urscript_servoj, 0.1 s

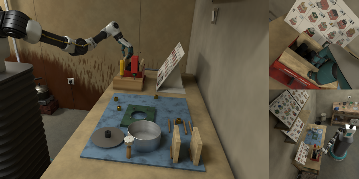R joints 58 28 49 -16 -92 62, 554 -587 174, 0 4 -100, 5 -100 -4, 11, tips 15 32 125, 22 58 126, 5 58 126, -13 57 122, -27 54 110. Torso joints 349. Base. Camera -778 -841 505, 91 13 -40, 15 -99 3
servoj([1.0117, 0.4875, 0.8561, -0.2843, -1.6127, 1.0897])
rq_move(226)
set_thumb([0.015, 0.032, 0.125])
set_index([0.022, 0.058, 0.126])
set_middle([0.005, 0.058, 0.126])
set_ring([-0.013, 0.057, 0.122])
set_little([-0.027, 0.054, 0.110])
set_torso([0.349])
set_base([0.000, 0.000, 0.0000])

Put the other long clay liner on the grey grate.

servoj([0.9832, 0.4810, 0.8472, -0.2814, -1.5881, 1.1188])
rq_move(255)
set_thumb([0.015, 0.056, 0.116])
set_index([0.020, 0.040, 0.118])
set_middle([0.005, 0.056, 0.125])
set_ring([-0.012, 0.051, 0.120])
set_base([0.000, 0.000, 0.0004])
